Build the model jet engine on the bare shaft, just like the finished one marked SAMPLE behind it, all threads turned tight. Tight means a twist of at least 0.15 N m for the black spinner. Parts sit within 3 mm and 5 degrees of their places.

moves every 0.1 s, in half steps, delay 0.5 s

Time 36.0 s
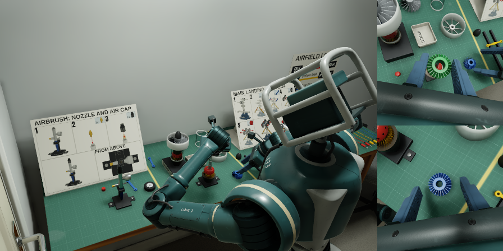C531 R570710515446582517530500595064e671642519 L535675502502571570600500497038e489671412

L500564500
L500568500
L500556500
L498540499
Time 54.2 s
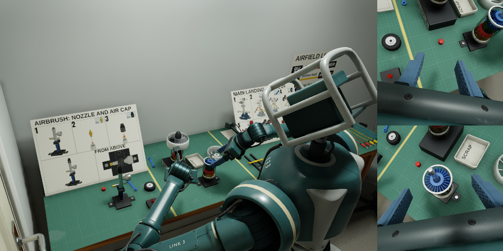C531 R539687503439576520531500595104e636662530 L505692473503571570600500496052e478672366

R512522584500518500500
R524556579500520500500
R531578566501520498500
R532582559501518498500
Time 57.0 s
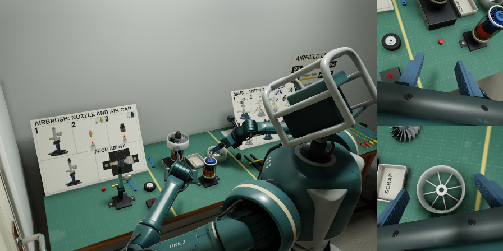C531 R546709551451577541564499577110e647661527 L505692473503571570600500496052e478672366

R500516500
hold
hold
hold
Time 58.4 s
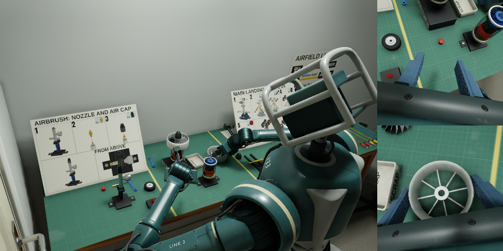C531 R544719551451577541564499577096e646665526 L505692473503571570600500496052e478672366

R501440496
R500426487500498500500
R497418475500494500500
R494412459500490500500
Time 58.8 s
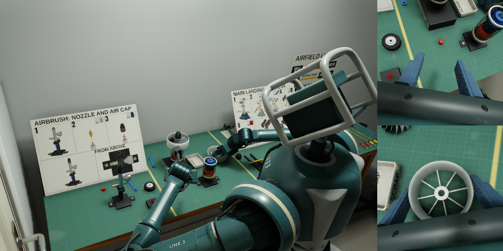C531 R545718551451577541564499577095e646665526 L505692473503571570600500496052e478672366

R493408451500488500500e497468510
R493404445500488500500
R492408440500488500500
R492414434499484502500
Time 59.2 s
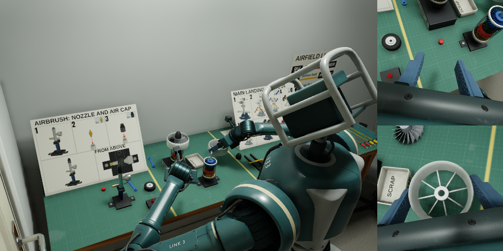C531 R544706549451577541563499577095e647661527 L505692473503571570600500496052e478672366

R491428423499482502500
R489444409500478500500
R485466398500476500500
R485492395500476500500
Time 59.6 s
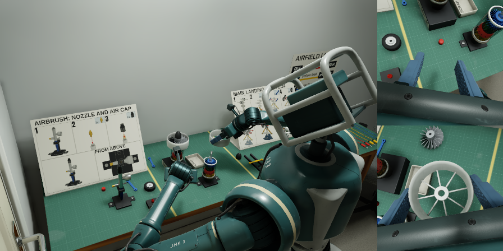C531 R543683537447576536556499583095e645654530 L505692473503571570600500496052e478672366

R487512405500478500500
R491520426500482500500
R494516454498490499500
R496508479498496499500
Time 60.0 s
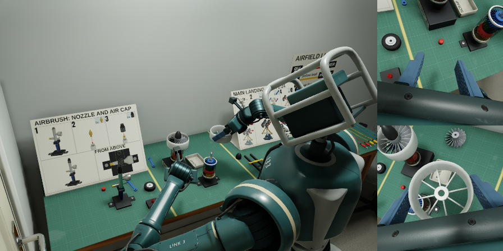C531 R541672521442576529545499590095e641652531 L505692473503571570600500496052e478672366

hold
hold
hold
hold
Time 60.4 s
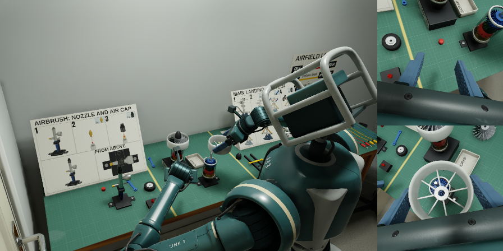C531 R539674503439576520531500595095e631656532 L505692473503571570600500496052e478672366

hold
R500502503
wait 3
R481502505e489498504
R463504511
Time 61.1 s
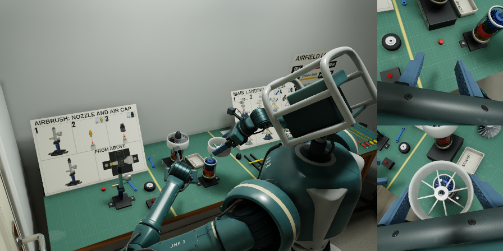C531 R538674502439576520531500595095e630656532 L505692473503571570600500496052e478672366

R464510509
R478516505
R490522502
R496528502
R500540500
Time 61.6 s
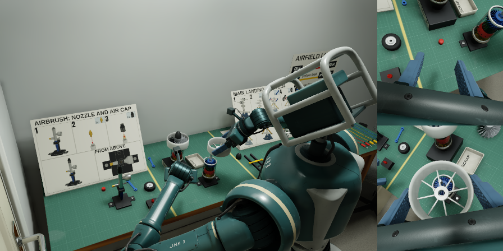C531 R537674503439576520531500595095e630656532 L505692473503571570600500496052e478672366

R500546500
R500540500
R500530500
R500524500
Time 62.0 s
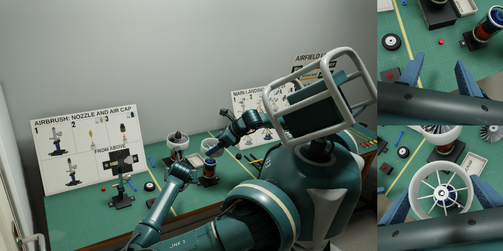C531 R531678504439577520531500595095e626659532 L505692473503571570600500496052e478672366

R500522500
R500514500
hold
hold
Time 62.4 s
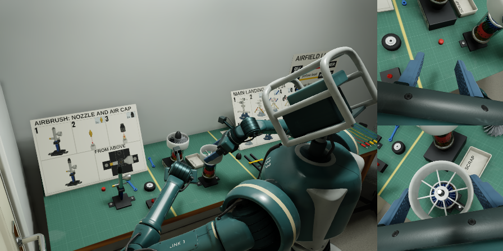C531 R531686504439576520531500595095e628662531 L505692473503571570600500496052e478672366

R500504500498500499511
R503500500
R519486495
R533464491
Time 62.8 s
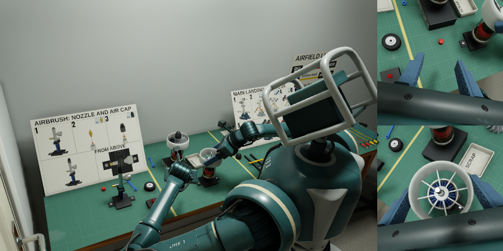C531 R531690504438576520531500595095e629664530 L505692473503571570600500496052e478672366

R535438498
R523422513
R491420534500502500500
R461426551500504500500e464464512
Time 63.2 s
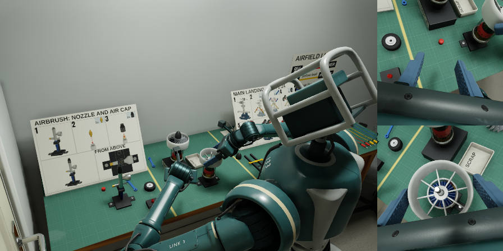C531 R532690504439577520531500595106e629664530 L505692473503571570600500496052e478672366

R444434563500504500500
R442442569498506499500
R442454574498506499500
R442466581500508500500
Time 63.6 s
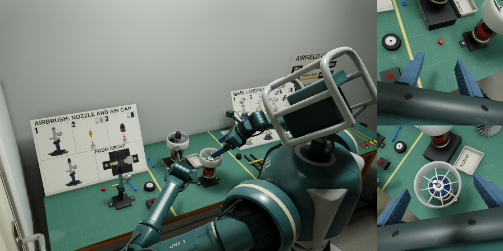C531 R538676505438576520531500595106e633658532 L505692473503571570600500496052e478672366

R442476587500508500500
R444484588500510500500
R444492591500510500500
R444500591500510500500
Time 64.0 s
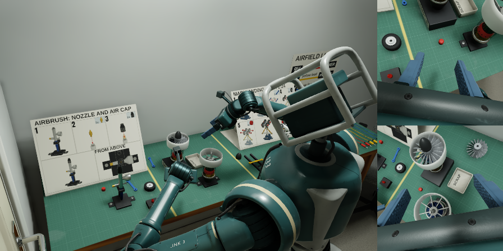C531 R526663519440577522534501594106e624651534 L505692473503571570600500496052e478672366

R446512592500512500500
R450528591501512498500
R459550582501510498500
R468570572500510500500
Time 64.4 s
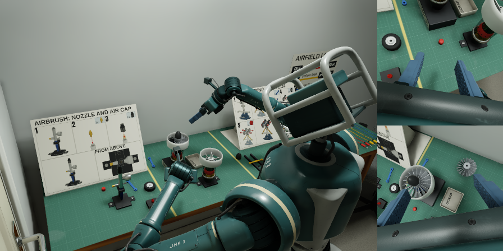C531 R514659537442578525540501592106e615648534 L505692473503571570600500496052e478672366

R481590552500508500500
R492602535503508500500
R502608520
R510608510500504500500
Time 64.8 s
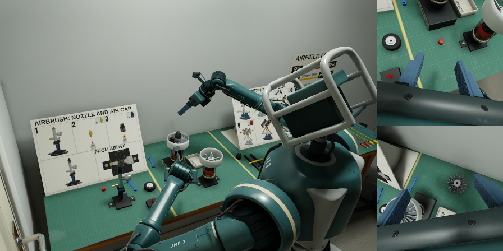C531 R503662556445579529547500588106e604647532 L505692473503571570600500496052e478672366

R515608504
R513602503500502500500
R512586502
R507560501500502500500
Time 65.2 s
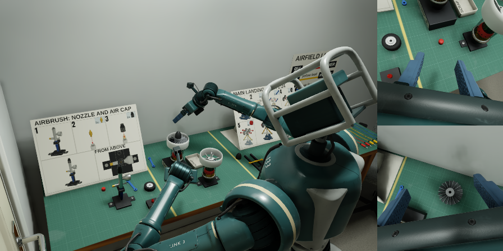C531 R500681566447579532552500586106e600652530 L505692473503571570600500496052e478672366

R503532500
hold
hold
hold
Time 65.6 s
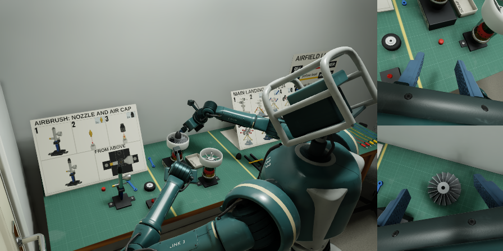C531 R502703567448579532553500585106e603662528 L505692473503571570600500496052e478672366

hold
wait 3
R486514504502500501460
R474528510503500500460
R478538508501500498460
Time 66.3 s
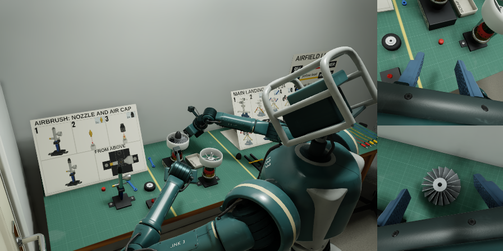C531 R503709567448579532553500585106e604665527 L505692473503571570600500496052e478672366

R489534504500500500460
R497522500500500500460
hold
R500500500
hold
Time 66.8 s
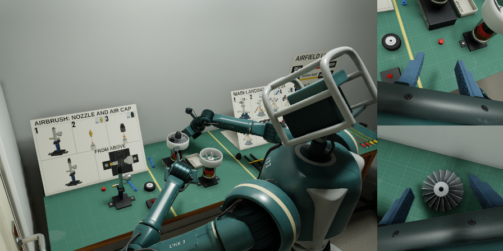C531 R499713568448579533553499585084e599666525 L505692473503571570600500496052e478672366

hold
hold
R500500500500500500492
hold
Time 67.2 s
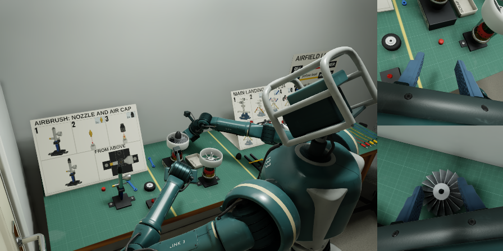C531 R499716568448579533553499585052e598667524 L505692473503571570600500496052e478672366

R500500500500500500492
R500500500500500500492
R500500500500500500492
R500500500500500500492
hold
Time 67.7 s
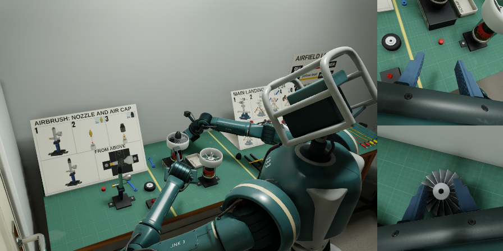C531 R499716568448579533553499585040e598667524 L505692473503571570600500496052e478672366

hold
R500486500500500500504
R500460500
R501434498
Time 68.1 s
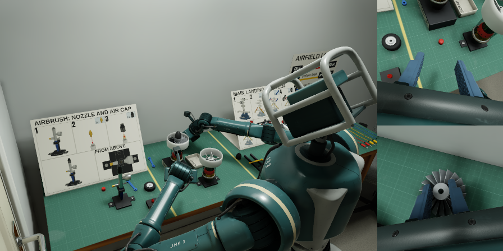C531 R499716568448579533553499585027e598667524 L505692473503571570600500496052e478672366

R505420494
R509410486500498500500
R515398481500494500500
R520392475500492500500
R521390471500494500500
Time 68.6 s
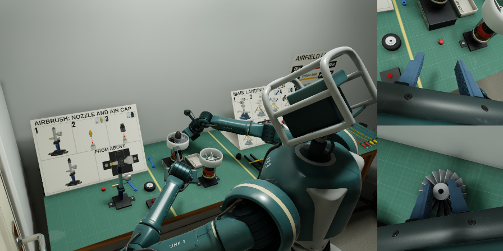C531 R499713568448579533553499585027e598666525 L505692473503571570600500496052e478672366

R527396463500492500500
R536406449498488499500
R547422435498484499500
R556440424498482499500
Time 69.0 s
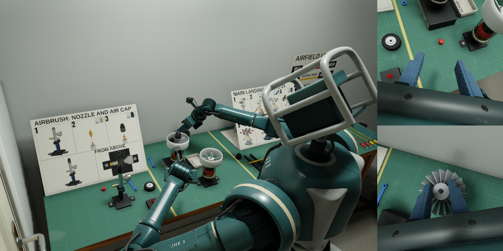C531 R501694566447579533552499585027e602659528 L505692473503571570600500496052e478672366

R564460415500480500500
R566478409500478500500
R568492406498478499500
R570500405498478499500
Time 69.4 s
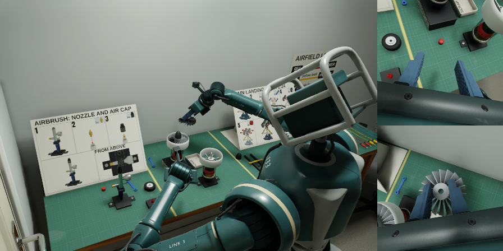C531 R508670556445579529545499589027e610650533 L505692473503571570600500496052e478672366

R570510405498478499500
R568516406498478499500
R567524408498478499500
R566532409498478499500e570494490
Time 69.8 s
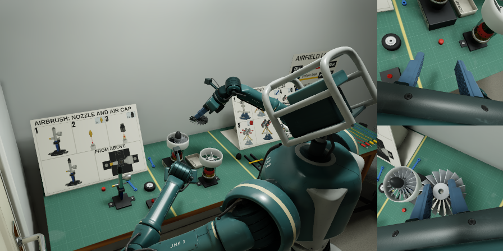C531 R521662538441578521532499595027e624650534 L505692473503571570600500496052e478672366

R559540421498482499500
R544540440498486499500
R526530462497490500500
R511516483
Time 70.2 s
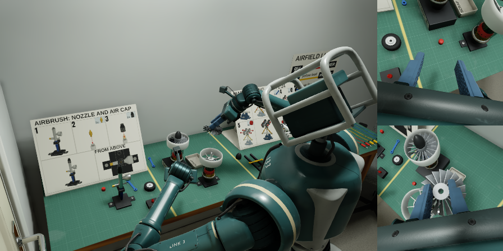C531 R534663521439578513519499598027e634650533 L505692473503571570600500496052e478672365

hold
R500500500
hold
R489500501
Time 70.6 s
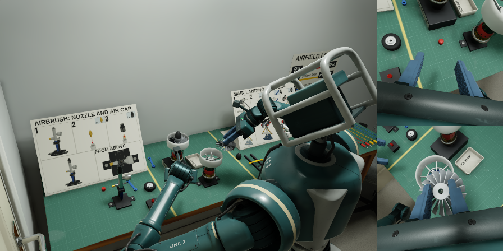C531 R546670505438579505507499600027e646649531 L505692473503571570600500496052e478672366

R466502501
R446502503
R435502501
R442504502
